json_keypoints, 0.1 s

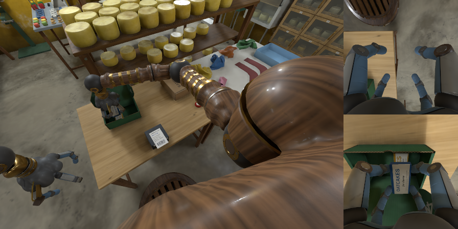R 726 31 113, 19 -2 -98, 76 63 14, 77, tips 0 -49 178, 47 1 178, 1 47 178, -48 0 178. L 420 330 176, 0 -1 -100, -71 71 0, 108, tips 0 64 178, 64 0 179, 0 -64 179, -64 0 179. Base. Camera 96 -35 814, 46 -29 -84, -53 -85 0
{"right": {"points": [703.2, 32.8, 230.6, 689.1, -0.2, 106.2, 763.2, 61.4, 119.5], "thumb": [0.0, -49.4, 178.0], "index": [47.0, 0.8, 178.0], "middle": [1.5, 47.5, 177.8], "ring": [-47.9, -0.4, 178.1]}, "left": {"points": [420.7, 331.1, 296.4, 375.0, 375.3, 176.1, 465.7, 284.7, 176.7], "thumb": [0.0, 64.1, 178.5], "index": [64.2, 0.1, 178.5], "middle": [-0.2, -63.7, 179.0], "ring": [-64.3, 0.1, 179.1]}, "base": [0.0, 0.0, 0.000]}

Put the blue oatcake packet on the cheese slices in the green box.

{"right": {"points": [705.8, 32.1, 226.4, 695.6, 4.1, 103.1, 758.5, 56.3, 113.6], "thumb": [0.0, -42.6, 176.1], "index": [37.1, -6.1, 174.5], "middle": [-5.4, 40.4, 175.8], "ring": [-37.9, 6.4, 175.2]}, "left": {"points": [420.7, 331.1, 296.3, 374.9, 375.7, 176.0, 466.0, 284.6, 176.5], "thumb": [0.0, 64.0, 178.5], "index": [63.7, 0.1, 178.6], "middle": [-0.2, -64.0, 179.0], "ring": [-64.6, 0.1, 179.1]}, "base": [-0.2, 0.1, 0.000]}
